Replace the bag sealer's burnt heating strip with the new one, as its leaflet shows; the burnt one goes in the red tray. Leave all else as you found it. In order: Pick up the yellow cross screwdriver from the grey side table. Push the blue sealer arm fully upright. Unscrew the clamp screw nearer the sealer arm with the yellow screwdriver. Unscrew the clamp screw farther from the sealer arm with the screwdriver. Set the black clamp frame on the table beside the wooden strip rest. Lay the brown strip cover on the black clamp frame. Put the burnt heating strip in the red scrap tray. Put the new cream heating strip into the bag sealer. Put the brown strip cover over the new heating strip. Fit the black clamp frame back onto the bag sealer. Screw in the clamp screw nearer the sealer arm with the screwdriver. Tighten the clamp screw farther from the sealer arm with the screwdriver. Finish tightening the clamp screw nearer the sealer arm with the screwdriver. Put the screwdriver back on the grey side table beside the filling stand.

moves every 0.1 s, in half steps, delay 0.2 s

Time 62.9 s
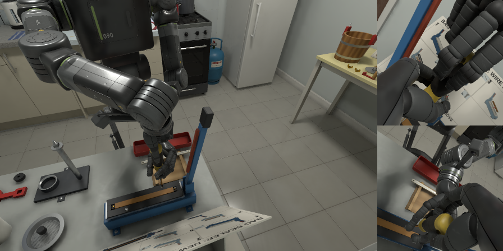C542 R476606334503598481480519596026t515525624i523566625m506565625r490543556l478542551e419546359 L474620328471517406404500530008t515465625i523441626m506442625r490460566l479461559e483614455

R499498503499518498500t500499500i500501500m500501500
R501496502499540498500t500499500i500502500m500502500
R501494502497576499500t500498500i500503500m500503500
R504490505497606497500t500493500i500508500m500510500r500498502l500499502e418500461
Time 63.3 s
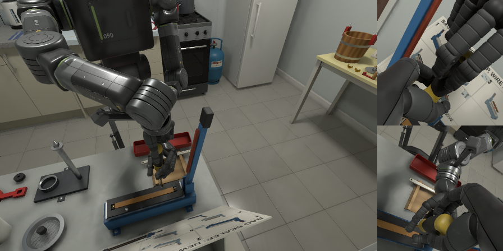C542 R476605334499598480499520598030t514523624i524568625m506567625r490543556l478542551e416547357 L474620328471517406404500530008t515465625i523441626m506442625r490460566l479461559e483614455

R504484505494620495500t500488500i500513500m500515500r500499504l500499503e401492460
R504480507494620495500i500512500m500513500r500498507l501498506e404482467
R505480509494616495500l500499504
R505482509494612495500r500500504
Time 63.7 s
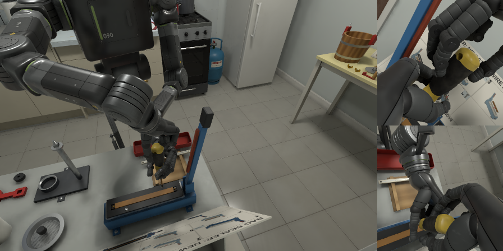C542 R477603334487597482563523574052t514513624i524580625m506580625r490542560l478541554e399546349 L474620327471517406404500530008t515465625i523441626m506442625r490460566l479461559e483614455

R506482506496606493500m501501500r500500502l500500502
R504488505496602493500r500500502
R501492504496600493500e475466495
R501494502496600493500r500500502l501500501e491470499
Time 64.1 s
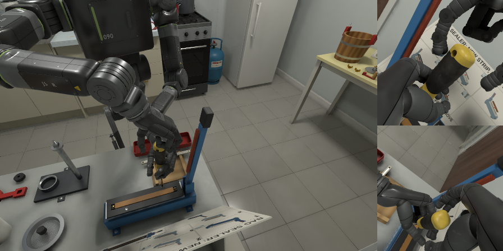C542 R477600335479598493598521503057t514511624i524583625m507583625r490541564l478540558e388541347 L474620327471518406404500530008t515465625i523441626m506442625r490460566l479461559e483615455

R500496500498602492500r500499501
R500500500498606492500r500499501
R500496500496612493500l500499501
R501496502496616493500
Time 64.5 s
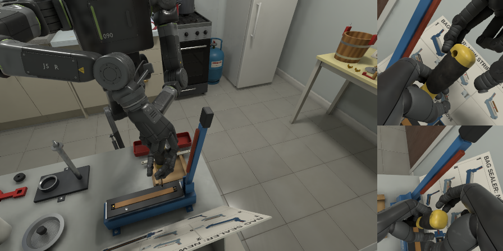C542 R477600335482598504582517445057t514511624i524583625m507583625r490540566l479540558e387536347 L474620327471517406404500530008t515465625i523441626m506442625r490460566l479461559e483614455

R499498503496622493500
R499498503496624493500e570504516
R499498503496624493500
R497498503496622493500e575508525
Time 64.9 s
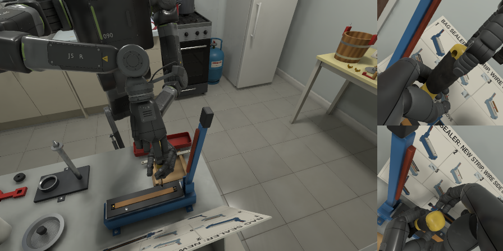C542 R477600335495599511516512402057t514511624i524583625m507583625r490540566l479539559e397536349 L474620327471517406404500529008t515465625i523441626m506442625r490460566l479461559e483614455

R495500506498624492500
R495498506498624492500
R498498507498622494500e565526532
R498500507498620494500e567506533
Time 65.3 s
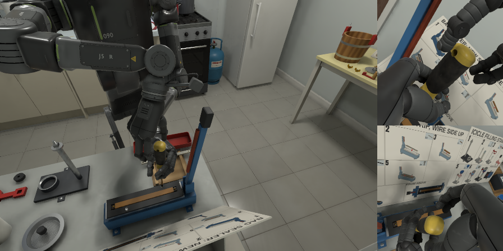C542 R477600335510599506430511430057t514511624i524583625m507583625r490540566l479539559e411539353 L474620328471517406404500530008t515465625i523441626m506442625r490460566l479461559e483614455

R498498507498614494500e554494531
R499496504497576497500
R499498504497532499500
hold
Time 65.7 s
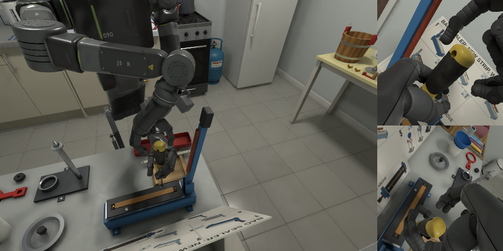C542 R477600335514599497402513484057t514511624i524583625m507583625r490540566l479539559e421540359 L474620328471517406404500530008t515465625i523441626m506442625r490460566l479461559e483614455

hold
hold
hold
R506504500501504504500t501506500i500494500m500495500
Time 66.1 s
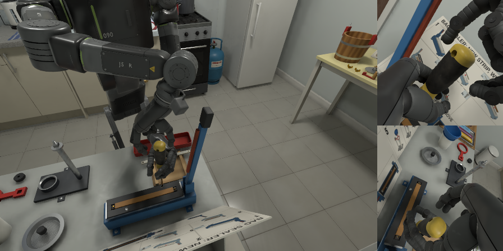C542 R477600336514599496402513486057t514511624i524583625m507583625r490540566l479539559e421540359 L474620328471517406404500530008t515465625i523441626m506442625r490460566l479461559e483614455

R511510503500506506500
R509516503m500495500
R503516503499500503500t500504500i500495500m500495500
R498514501t500504500m500495500
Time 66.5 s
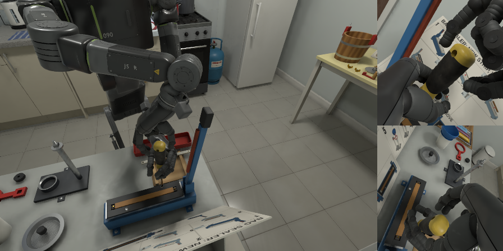C542 R479602335511599496401511488047t515516624i524577625m507578625r490540566l479539559e425542362 L474620328471517406404500530008t515465625i523441626m506442625r490460566l479461559e483614455

R498512501500498500500i500496500m500495500
R498506501500498500500t500504500i500496500m500495500
R499502503t500504500i500496500m500495500
R499500503500498500500t500504500i500496500m500495500
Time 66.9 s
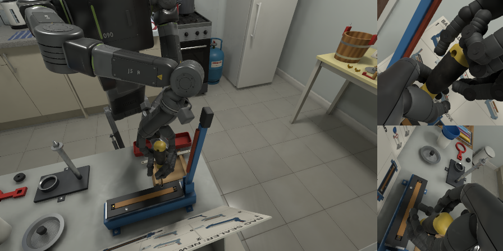C542 R479605335511599496401510487037t515520624i524572625m507572625r490540566l479539559e426544363 L474620328471517406404500530008t515465625i523441626m506442625r490460566l479461559e483614455

R498498501500490500500t500504500i500496500m500495500
R494498495504450499500t500504500m500495500
R491498492508406499500t500501500i500501500m499500500
R486500490510380499500t500506499i500499500m500498499r500500499l500500499e422468451
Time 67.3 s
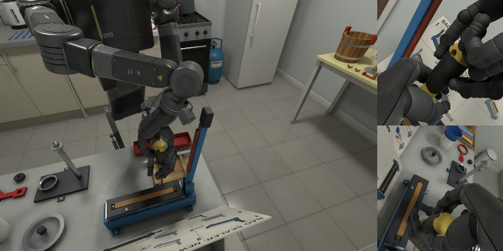C542 R479605335511599498404510475030t515523624i524568625m507567625r490540566l479539559e423543361 L474620328471517406404500530009t515465625i523441626m506442625r490460566l479461559e483614455

R487500492510374499500t500512497i499496499m500496498r500500497l501500497e417466455
R490500495506376500500t500514497i499494499m500494498e419472463
R497500499504376501500r500500497l501501497e423482470
R502500499503374503500t500513497i499493499m500493498r500500497l501501498
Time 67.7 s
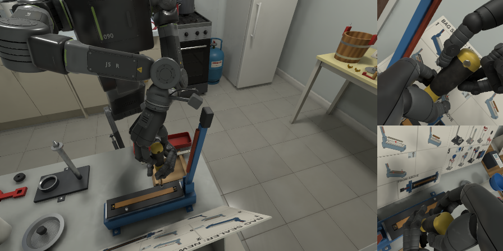C542 R476605333507599512455514412028t516525624i523569625m506567625r490540564l479539557e408537352 L474620328471517406404500530008t515465625i523441626m506442625r490460566l479461559e483614455

R503500501503374503500r500500497l500500498e426494479
R503500503503374503500r500500497l500500498
R502500506501376502500e439502488
R502500506501384502500r500501497l500501498e451500492
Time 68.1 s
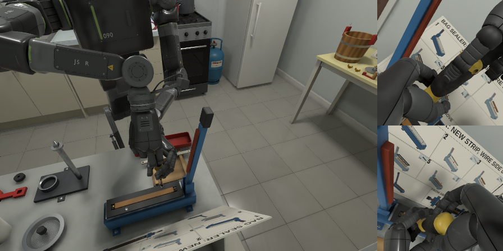C542 R476605333490599513547516413028t515525624i523568625m507567625r490540560l479540554e393535348 L474620327471517406404500530008t515465625i523441626m506442625r490460566l479461559e483614455

R501500504503392501500e467500496
R501500504503400501500
R501500502503402501500r499501498l500501499
R501500504501404504500
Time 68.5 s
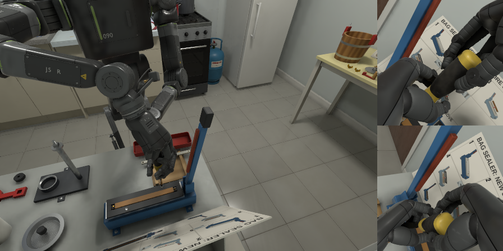C542 R476605334483598504590517460028t515524624i523568625m507567625r490541558l479541552e386535347 L474620327471518406404500530008t515465625i523441626m506442625r490460566l479461559e483614455

R501500504501402504500
R502500506501400504500r500502499l500501499e533554506
R499500504503396503500
R497502505503388503500
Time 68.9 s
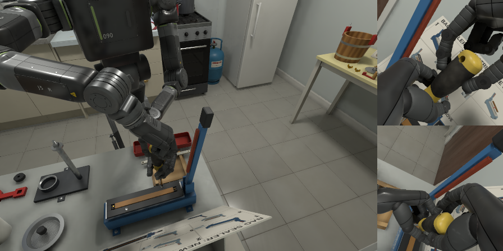C542 R476605333483598491592519533028t515524624i523568625m507567625r490542556l478542551e388544347 L474620327471517406404500529008t515465625i523441626m506442625r490460566l479461559e483614455

R497500505501382504500
R497500505499378504500
R497502505499374504500
R497500503500372506500e607484546
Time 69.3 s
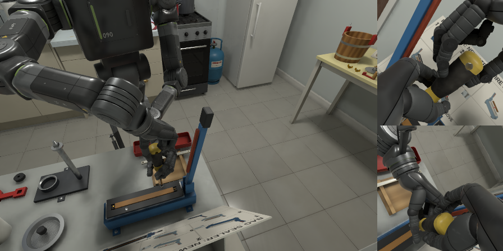C542 R476605333491598482549520585028t515524624i523568625m507567625r490543556l478542551e403548351 L474620327471517406404500530008t515465625i523441626m506442625r490460566l479461559e483614455

R497500503500392506500
R496500501499436504500
hold
R497500499
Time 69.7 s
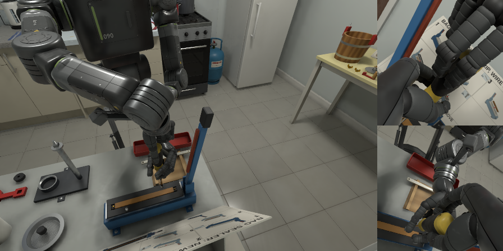C542 R476605334503598481481519596028t515524624i523568625m507567625r490543556l478542551e418546358 L474620328471517406404500530008t515465625i523441626m506442625r490460566l479461559e483615455

hold
R498500501498500501500
hold
hold
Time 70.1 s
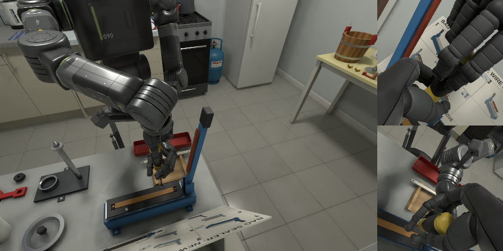C542 R476605334503598481480519596028t515524624i523568625m507567625r490543556l478542551e419546358 L474620328471517406404500530008t515465625i523441626m506442625r490460566l479461559e483615455

R500500500498502501500t500512498i500495499m500495499
R500498500498506501500t500505499i500498499m500498499
R500498500498516501500t500499500i500501500m500501500
R501498502498530501500t500499500
R501496502497564499500t500498500i500502500m500502500
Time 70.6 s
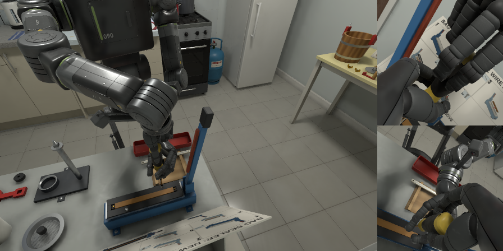C542 R476605334503598481482519597029t515524624i524568625m507567625r490543556l478542551e418546358 L474620328471517406404500530008t515465625i523441626m506442625r490460566l479461559e483615455

R501492504495600497500t500498500i500503500m500502500e420500460
R502486506495620497500t500496500i500505500m500505500e405494459
R504480507495622497500t500491500i500510500m500511500r500499502l500499501e406484467
R504480507494618495500t500490500i500511500m500513500r500498506l500498503e412478473
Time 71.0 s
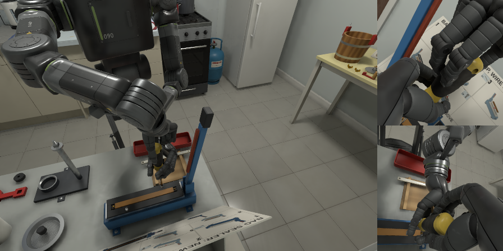C542 R476604334491598480540522589035t515521624i524572625m507570625r490543556l478542551e405546352 L474620327471517406404500530008t515465625i523441626m506442625r490460566l479461559e483614455

R505480509494614494500r500498505l500498505
R506482506494610494500t500496500i500504500r500497505l501499503
R506486505496604493500r500498503l501498503
R503492503496598493500r500499503l501498503
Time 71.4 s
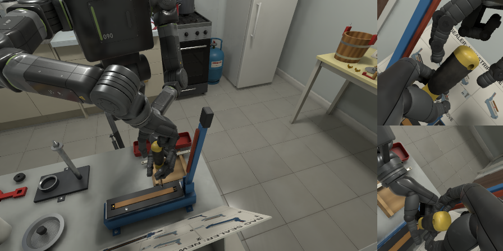C542 R477601335481597488592522533057t515511624i524583625m507583625r490540561l478540555e390541347 L474620328471518406404500530008t515465625i523441626m506442625r490460566l479461559e483615455

R501494502496596493500
R501496502498598492500
R501496502498602492500r500501501l500501501
R501498502498604492500r500501501
